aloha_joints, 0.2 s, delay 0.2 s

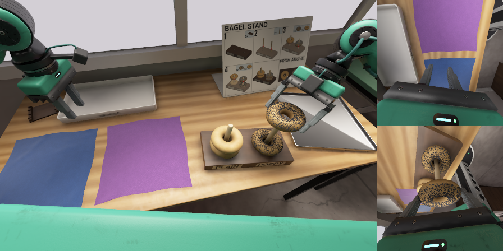R joints 88 67 -79 115 -54 90 -75, 437 -257 193, -33 44 -83, -81 -59 0, 102. L joints 77 69 -55 128 101 -110 -31, 421 328 214, -1 -1 -100, -100 1 1, 38. Torso joints 555. Base. Camera 129 3 538, 60 3 -80, 4 -100 0
[1.340, 1.203, -0.961, 2.234, 1.765, -1.926, -0.535, 0.34, 1.532, 1.169, -1.378, 2.013, -0.949, 1.578, -1.312, 0.92, 0.555, 0.000, 0.000, 0.000]

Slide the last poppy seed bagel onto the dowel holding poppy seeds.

[1.339, 1.203, -0.961, 2.234, 1.765, -1.926, -0.535, 0.34, 1.436, 1.179, -1.410, 2.046, -1.031, 1.492, -1.349, 0.89, 0.555, 0.000, 0.000, 0.000]
